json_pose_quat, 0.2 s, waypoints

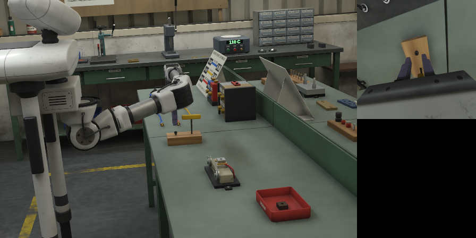R 595 460 97, 0 -1 -100, 4 100 -1, 28. Base. Camera 387 -1582 675, 11 96 -27, 99 -12 -5
{"arm": {"position": [0.595, 0.460, 0.097], "rotation": [0.002, -0.021, -1.000, 0.007], "gripper": 0.028}, "base": [0.000, 0.000, 0.000]}

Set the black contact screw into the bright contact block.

{"arm": {"position": [0.596, 0.460, 0.093], "rotation": [0.002, -0.022, -1.000, 0.007]}}
